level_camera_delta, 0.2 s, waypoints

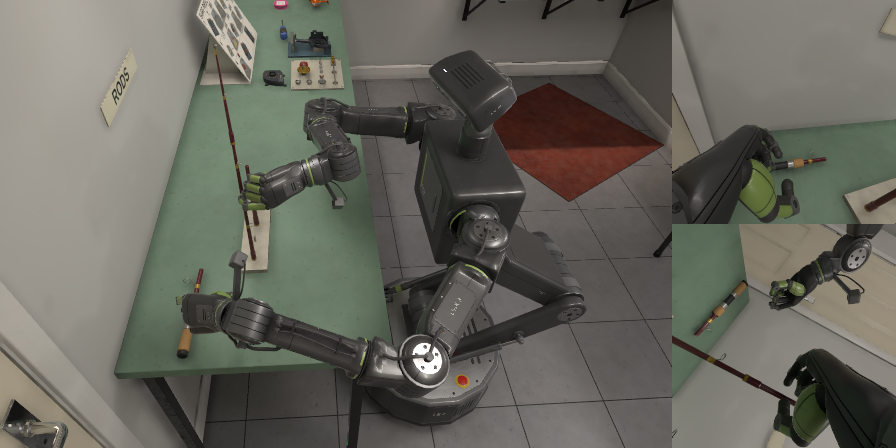R -193 682 742, -89 22 40, -41 1 -91, 8, tips 14 31 106, 18 63 108, 7 44 65, -10 42 58, -22 41 52. L -253 807 552, -6 72 70, 100 0 9, 19, tips 17 -23 107, 17 -70 107, 6 -43 74, -10 -40 66, -21 -39 60. Base. Camera 1741, 0 73 68, 100 -1 0

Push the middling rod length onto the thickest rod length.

R525517491500488499505t502495501i499502500m500500506r500499506l501499505 L501500500499500500500t500500500i500500500m500500500r500500500l500500500 B500500500
